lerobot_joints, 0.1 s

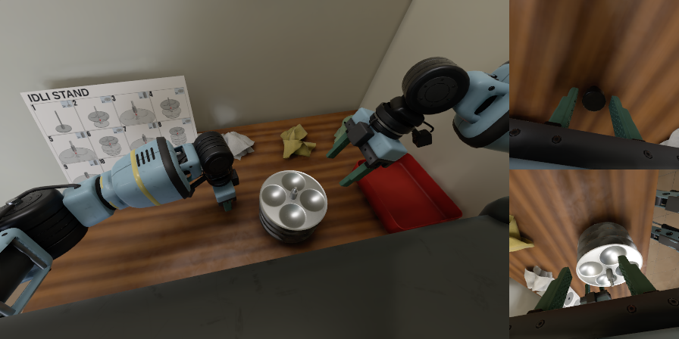R joints 99 73 -76 126 101 -75 -36, 387 -257 203, 2 38 -93, -100 5 -1, 70. L joints 83 14 -81 92 63 -92 -4, 448 17 37, 1 0 -100, 98 19 1, 47. Torso joints 457. Base. Camera 155 -14 564, 58 -12 -80, -20 -98 0
{"right_j1.pos": 98.5, "right_j2.pos": 72.7, "right_j3.pos": -76.4, "right_j4.pos": 125.9, "right_j5.pos": 100.9, "right_j6.pos": -75.5, "right_j7.pos": -35.8, "right_grip.pos": 64, "left_j1.pos": 82.8, "left_j2.pos": 14.5, "left_j3.pos": -81.1, "left_j4.pos": 92.2, "left_j5.pos": 63.2, "left_j6.pos": -92.3, "left_j7.pos": -4.2, "left_grip.pos": 43, "t1.pos": 456.9, "forward.pos": 0.0, "left.pos": 0.0, "turn_left.pos": 0.0}

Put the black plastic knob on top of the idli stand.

{"right_j1.pos": 98.5, "right_j2.pos": 72.7, "right_j3.pos": -76.4, "right_j4.pos": 125.9, "right_j5.pos": 100.9, "right_j6.pos": -75.5, "right_j7.pos": -35.9, "right_grip.pos": 64, "left_j1.pos": 82.5, "left_j2.pos": 14.4, "left_j3.pos": -81.3, "left_j4.pos": 91.8, "left_j5.pos": 62.8, "left_j6.pos": -91.9, "left_j7.pos": -4.5, "left_grip.pos": 43, "t1.pos": 457.0, "forward.pos": -0.2, "left.pos": 0.2, "turn_left.pos": 0.0}
